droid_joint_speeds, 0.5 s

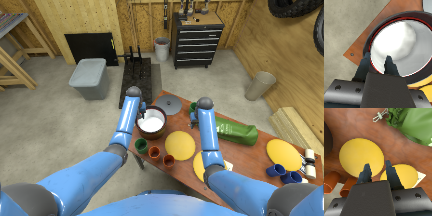R joints -1 13 95 0 -108 -3, 514 -206 172, 1 1 -100, 8 -100 -1, 35. L joints -8 26 74 0 -101 13, 588 145 165, 0 0 -100, 9 -100 0, 35. Torso joints 784. Base. Head 0 54. Camera 103 0 927, 59 0 -81, 0 -100 0

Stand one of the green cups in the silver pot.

[0.70, -0.17, 0.21, 0.00, -0.05, -0.68, 0.63, 0.00, 0.00, 0.00, 0.00, 0.00, 0.00, 0.63, 0.000, 0.000, 0.000, 0.000, 0.00, 0.00]
